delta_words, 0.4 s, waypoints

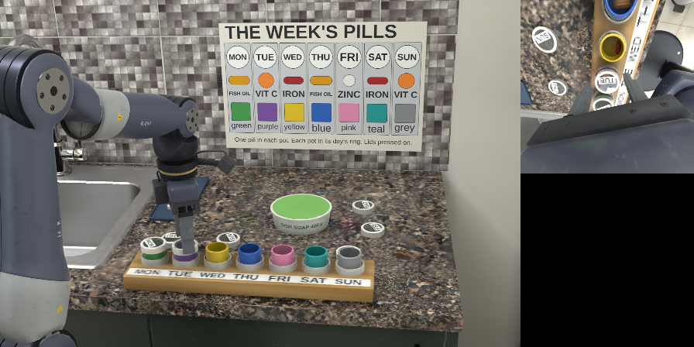R -158 600 1155, 0 100 0, 27 0 -96, 59. Base. Camera 1535, -2 39 92, 100 4 0

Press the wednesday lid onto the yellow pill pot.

R right 61 up 27 away 10 B500500500
